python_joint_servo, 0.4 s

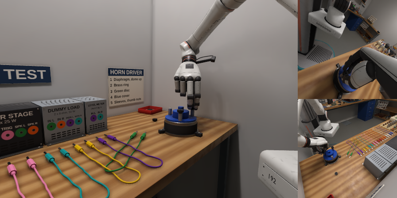R joints 71 35 82 -23 119 166, 260 -452 914, -1 0 -100, 20 98 0, 16, tips 21 47 176, 34 85 178, 9 85 177, -15 61 80, -31 59 72. Torso joints 465. Base. Camera 422 260 1038, 4 -99 -14, -100 -4 0
arm.servo_j([1.247, 0.607, 1.426, -0.404, 2.081, 2.904])
arm.gripper.move(0.016)
arm.move_thumb(0.021, 0.047, 0.176)
arm.move_index(0.034, 0.085, 0.178)
arm.move_middle(0.009, 0.085, 0.177)
arm.move_ring(-0.015, 0.061, 0.080)
arm.move_little(-0.031, 0.059, 0.072)
torso.move(0.465)
base.move(0.000, 0.000, 0.000)

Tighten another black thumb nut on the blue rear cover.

arm.servo_j([1.213, 0.622, 1.403, -0.511, 2.140, 2.754])
arm.gripper.move(0.018)
arm.move_thumb(0.021, 0.046, 0.176)
arm.move_index(0.034, 0.086, 0.178)
arm.move_middle(0.009, 0.086, 0.177)
arm.move_ring(-0.015, 0.062, 0.079)
arm.move_little(-0.030, 0.059, 0.072)
